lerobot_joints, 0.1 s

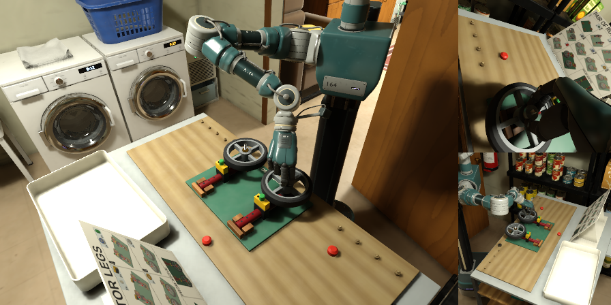R joints 111 42 -120 130 52 -58 84, 464 -44 103, 0 0 -100, 95 30 0, 17, tips 15 31 124, 25 64 125, 7 62 125, -10 43 56, -22 42 51. Torso joints 681. Base. Camera 1060 118 703, -67 -39 -64, -47 88 -5
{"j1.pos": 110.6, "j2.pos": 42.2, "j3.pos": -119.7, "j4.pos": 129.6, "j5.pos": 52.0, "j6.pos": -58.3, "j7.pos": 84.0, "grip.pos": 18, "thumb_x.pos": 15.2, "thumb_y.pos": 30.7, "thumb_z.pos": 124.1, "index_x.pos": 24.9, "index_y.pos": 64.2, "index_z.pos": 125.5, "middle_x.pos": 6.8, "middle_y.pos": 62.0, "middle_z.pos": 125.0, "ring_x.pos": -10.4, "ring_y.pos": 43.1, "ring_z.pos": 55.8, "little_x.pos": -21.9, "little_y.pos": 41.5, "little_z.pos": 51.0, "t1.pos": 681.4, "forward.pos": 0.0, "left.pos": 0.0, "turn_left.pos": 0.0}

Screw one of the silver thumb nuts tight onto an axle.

{"j1.pos": 109.0, "j2.pos": 38.1, "j3.pos": -117.3, "j4.pos": 129.9, "j5.pos": 52.0, "j6.pos": -69.3, "j7.pos": 97.3, "grip.pos": 3, "thumb_x.pos": 21.1, "thumb_y.pos": 56.7, "thumb_z.pos": 114.6, "index_x.pos": 22.0, "index_y.pos": 49.3, "index_z.pos": 120.4, "middle_x.pos": 5.6, "middle_y.pos": 51.0, "middle_z.pos": 120.4, "ring_x.pos": -10.5, "ring_y.pos": 43.5, "ring_z.pos": 55.6, "little_x.pos": -21.4, "little_y.pos": 41.2, "little_z.pos": 51.5, "t1.pos": 681.4, "forward.pos": 0.0, "left.pos": 0.0, "turn_left.pos": 0.0}
